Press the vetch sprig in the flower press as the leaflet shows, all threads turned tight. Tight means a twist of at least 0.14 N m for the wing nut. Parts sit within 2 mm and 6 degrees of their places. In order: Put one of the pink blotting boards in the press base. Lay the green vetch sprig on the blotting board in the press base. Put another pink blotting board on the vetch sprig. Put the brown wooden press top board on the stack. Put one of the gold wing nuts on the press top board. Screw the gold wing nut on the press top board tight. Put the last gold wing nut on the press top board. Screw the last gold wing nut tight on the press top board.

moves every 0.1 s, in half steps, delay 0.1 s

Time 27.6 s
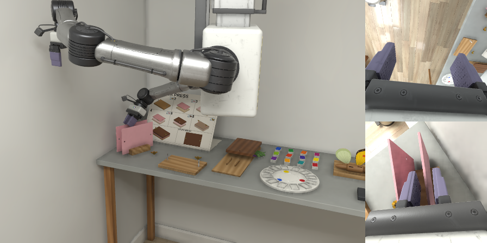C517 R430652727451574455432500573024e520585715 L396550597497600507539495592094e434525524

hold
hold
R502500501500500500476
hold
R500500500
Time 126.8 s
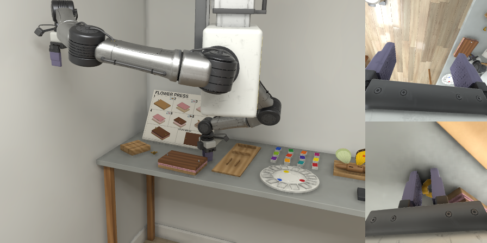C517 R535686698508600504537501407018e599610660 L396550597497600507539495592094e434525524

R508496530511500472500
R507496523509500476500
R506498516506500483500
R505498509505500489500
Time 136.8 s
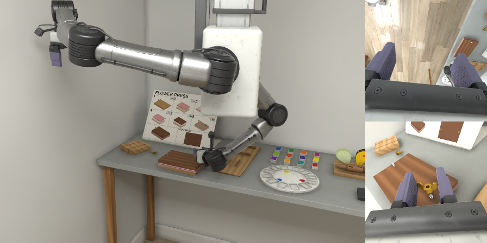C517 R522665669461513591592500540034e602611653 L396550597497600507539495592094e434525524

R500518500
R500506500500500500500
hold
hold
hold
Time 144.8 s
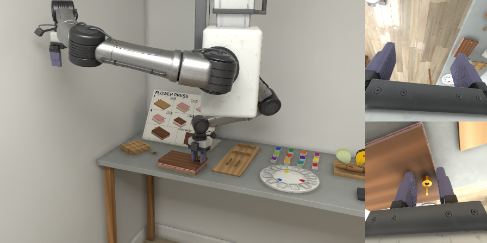C517 R522676668500600501589500454040e600603674 L396550597497600507539495592094e434525524

R500500500498382499500
R500500500500382500500e437448598
R500498500500382500500
R500498500498382499500e430456575
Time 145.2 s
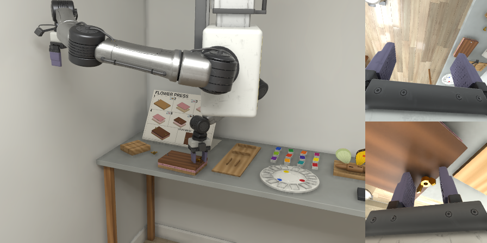C517 R522676667500600501595500531043e588592698 L396550597497600507539495592094e434525524

R499500502498382499500
R502500501498382499500
R500500500500380500474e443472537
R500500500499382502500
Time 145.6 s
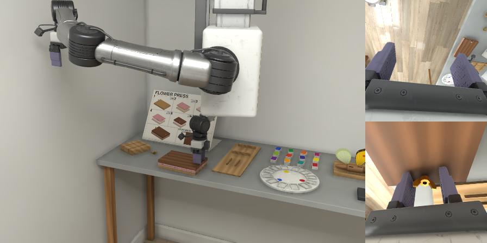C517 R523676668500600500524499597043e572583712 L396550597497600507539495592094e434525524

R501500498498398499500
R499500502500480500500e494498504
R498500499500570500500
R504500497498612499500e548520474
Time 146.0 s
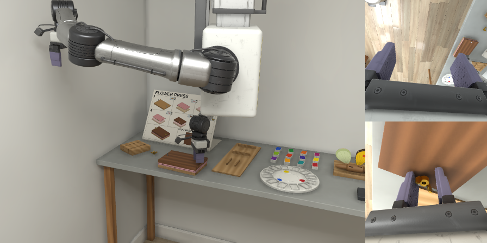C517 R522676668500600500486500599027e565580716 L396550597497600507539495592094e434525524

R499500502500620500500
R500500500502620501500e562530456
R500500500500620500500e570536444
R500500500500618500500
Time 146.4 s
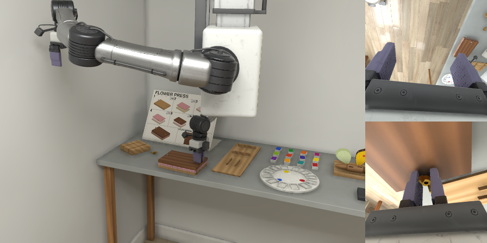C517 R522676667500600500568500573017e577585709 L396550597497600507539495592094e434525524

R500500500501618498500e570546420
R500500500500620500500
R500502500502620501500e562554394
R500502500502618501500
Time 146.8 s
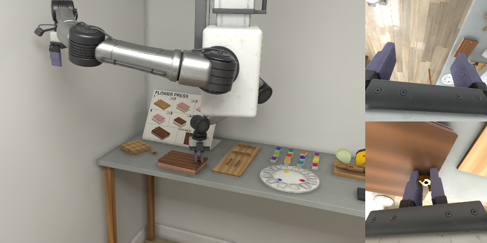C517 R522676668500600499600500503017e592594692 L396550597497600507539495592094e434525524

R499500497500618500500e538558376
R498500499500618500500
R498500499500610500500
R498500499500568500500
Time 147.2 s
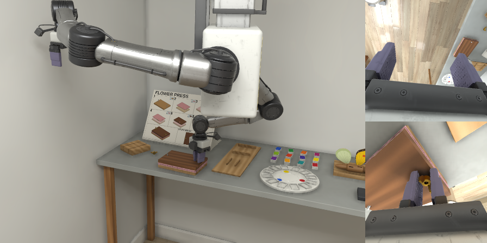C517 R523676668500600500557500418017e601606667 L396550597497600507539495592094e434525524

R498500499500524500500
hold
hold
R497500501500450500526e497482549
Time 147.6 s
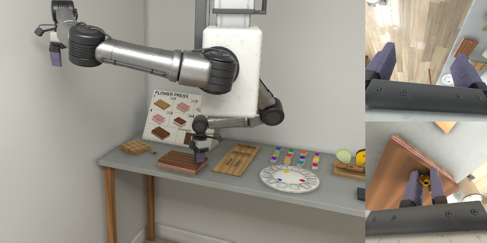C517 R523676667500600500539500408017e601610657 L396550597497600507539495592094e434525524

R497500501500400500500
R500500504502380501500
R502500501500380500500e469444624
R502500496498382499500
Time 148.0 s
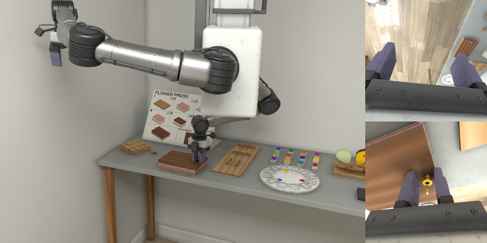C517 R522676668500600501589500455033e599603675 L396550597497600507539495592094e434525524

R500500500498382499500e444448606
R500500500500382500500
R500500500499382502500
R500498500497382501500e428454575
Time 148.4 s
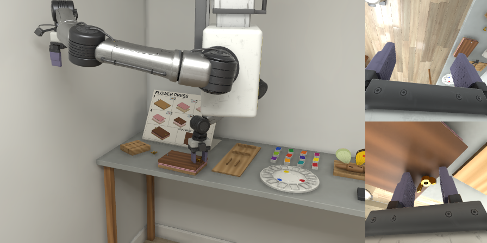C517 R523676667500600501591500541043e587592699 L396550597497600507539495592094e434525524

R501498503498382499500
R501500498500382500500e437470546
R500500500500380500474
R500500500498380499500e450478527
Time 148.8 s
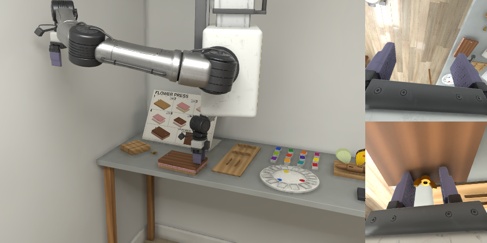C517 R523676667500600500524500597043e572583712 L396550597497600507539495592094e434525524

R499500502498398499500
R500500500500482500500
R500500500500570500500
R501500498500612500500e547520475
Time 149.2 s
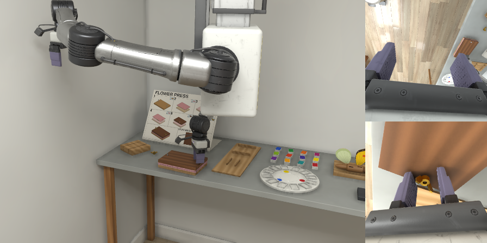C517 R522676668500600500486500599032e565580716 L396550597497600507539495592094e434525524

R500500500500620500500
R500500500500620500500e564530457
R500500500502620501500
R501500498503620499500e573542433
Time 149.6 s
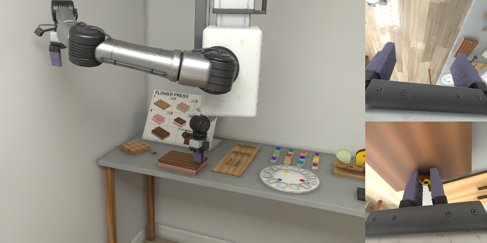C517 R522676668500600500568500573017e576584710 L396550597497600507539495592094e434525524

R500500500500618500500
R498502499500618500500e570552407
R498502499500618500500
R499500497500618500500
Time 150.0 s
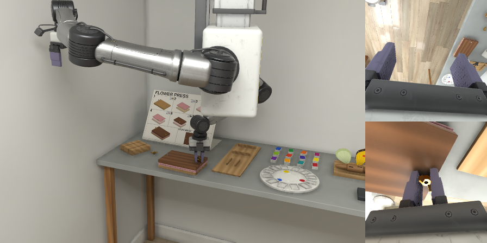C517 R523676668500600500600500492017e591594693 L396550597497600507539495592094e434525524

R498500499502618501500e541556378
R498500499502620501500
R498500499500604500526
R498500499500520500500e500512476
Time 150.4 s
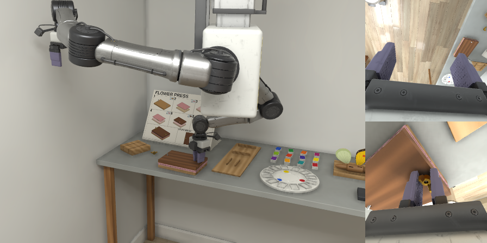C517 R523676668500600500557500418017e601606668 L396550597497600507539495592094e434525524

R498502499500428500500
R499500502500386500500
R502500501500380500500e465444623
R501500498500380500500
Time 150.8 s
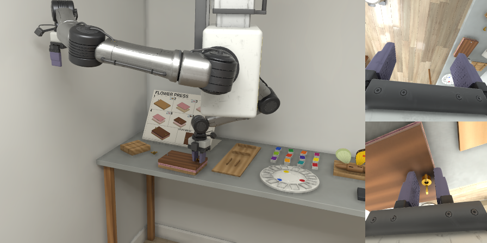C517 R522676668500600500589500454032e599602677 L396550597497600507539495592094e434525524

R500500500500380500500e442446605
R499498502500382500500
R500500500498382499500e430452584
R500500500498382499500
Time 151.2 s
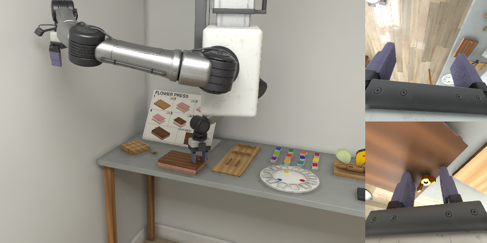C517 R523676667500600501591500541043e587591699 L396550597497600507539495592094e434525524

R500498500498382499500e430462560
R500498500498382499500
R500500500500380500474e446474536
R499500502499380502500
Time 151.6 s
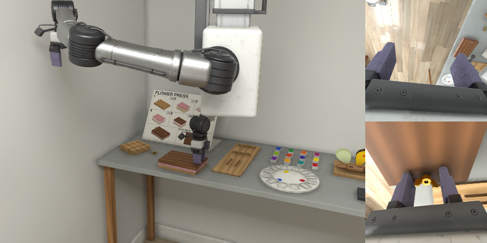C517 R523676667501600500524499597043e572583713 L396550597497600507539495592094e434525524

R500500500498398499500
R499500502498482499500e495498502
R499500497500570500500
R503500499500612500500
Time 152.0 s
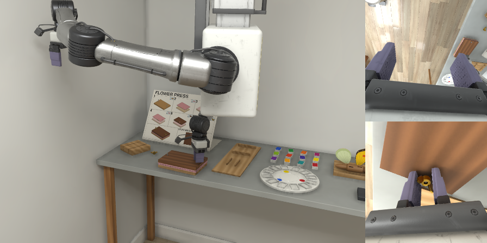C517 R522676668500600500486500599018e565580716 L396550597497600507539495592094e434525524

R501500498500620500500e555524468
R501500498500622500497
R501500498500620500500e569536446
R498500499500620500500
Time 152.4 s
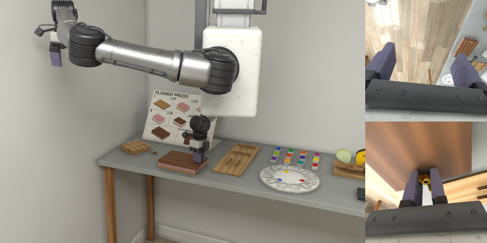C517 R523676668500600500559500581017e576584710 L396550597497600507539495592094e434525524

R498502499500620500500e572546421
R498502499502620501500
R498500499503620499500e564556395
R500500500500618500500
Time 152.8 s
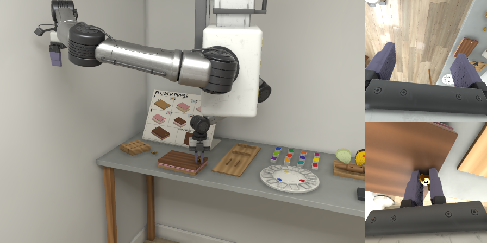C517 R523676668500600500600500492015e591594694 L396550597497600507539495592094e434525524

R498500499500618500500e543556379
R500500500501618498503
R498502499502610501500
R500502500502570501500
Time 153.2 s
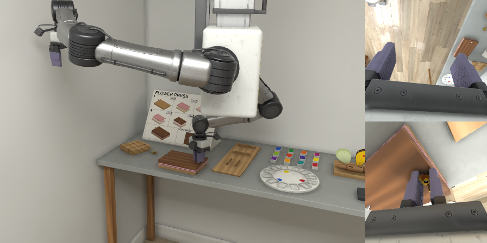C517 R523676668500600500557500418015e600605669 L396550597497600507539495592094e434525524

hold
hold
hold
hold
R498498499500500500500
